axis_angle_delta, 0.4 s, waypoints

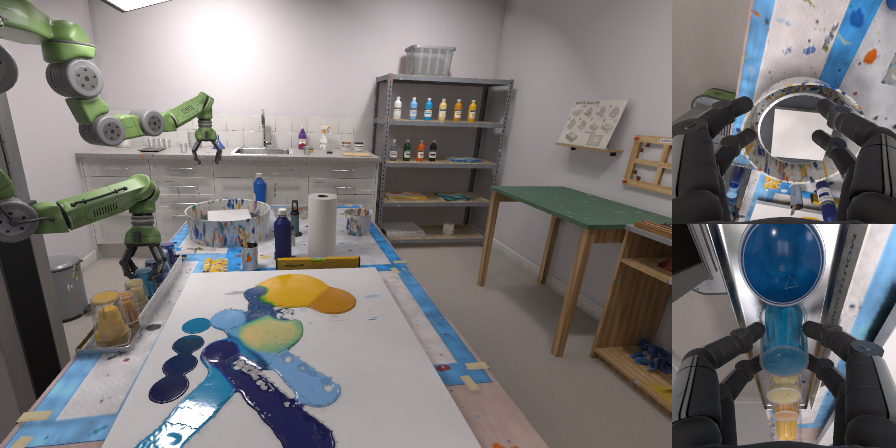R 295 -55 61, -1 -25 -97, 100 -2 0, 35, tips 19 -25 146, 18 25 146, -18 24 146, -18 -24 146. L 378 635 300, 0 0 -100, 97 25 0, 61, tips 18 39 147, 18 -38 147, -18 -38 147, -18 39 147. Base. Camera 685 -1115 559, 16 94 -31, 99 -16 3

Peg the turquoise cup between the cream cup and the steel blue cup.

right position: 0.0 0.0 0.0; gripper: 3.4; thumb: 0.0 -0.1 0.0; index: 0.0 0.1 0.0; middle: 0.0 0.1 0.0; ring: 0.0 -0.1 0.0
left position: 0.0 0.0 0.0; rotation: 1.00 -0.09 0.02 0.1; gripper: 6.2; thumb: 0.0 0.0 0.0; index: 0.0 -0.1 0.0; middle: 0.0 0.0 0.0; ring: 0.0 0.0 0.0
base: 0.0 0.0 0.0
